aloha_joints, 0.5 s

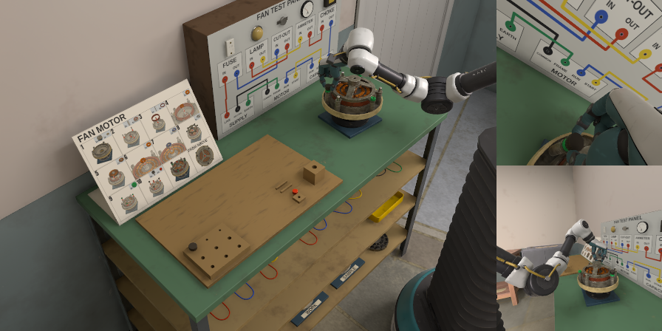R joints 32 30 95 0 -101 48, 509 -482 155, 0 1 -100, 54 -84 -1, 7, tips 12 31 123, 18 62 125, 7 44 64, -9 41 57, -21 41 52. Torso joints 344. Base. Camera 834 936 1098, -2 -74 -67, -100 6 -4
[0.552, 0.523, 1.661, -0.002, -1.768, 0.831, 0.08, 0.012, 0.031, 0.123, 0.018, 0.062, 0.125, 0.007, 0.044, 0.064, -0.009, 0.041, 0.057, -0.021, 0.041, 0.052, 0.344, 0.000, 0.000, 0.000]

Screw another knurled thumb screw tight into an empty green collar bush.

[0.620, 0.439, 1.569, -0.191, -1.839, 0.952, 0.13, 0.013, 0.027, 0.124, 0.017, 0.066, 0.125, 0.007, 0.044, 0.065, -0.009, 0.040, 0.058, -0.021, 0.041, 0.053, 0.344, 0.000, 0.000, 0.000]
